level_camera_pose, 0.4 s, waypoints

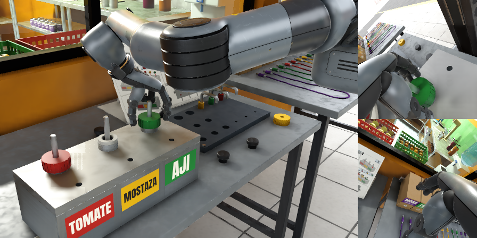R 347 76 1351, 0 100 -1, -49 1 87, 96, tips 17 -13 122, 29 106 123, 6 107 125, -18 107 121. L -65 387 823, 1 100 0, -87 1 -49, 67, tips 17 -3 124, 27 -88 125, 6 -86 125, -13 -42 60. Base. Camera 543, 1 43 90, 100 -3 0
R587519588500600499451501587096t500500500i500500500m500500500r500500500 L484597456501600500413501451067t500500500i500500500m500500500r500500500 B500500500

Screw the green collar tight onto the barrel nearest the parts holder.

L484596456500600502477502403067t500499500m500498500r500501507
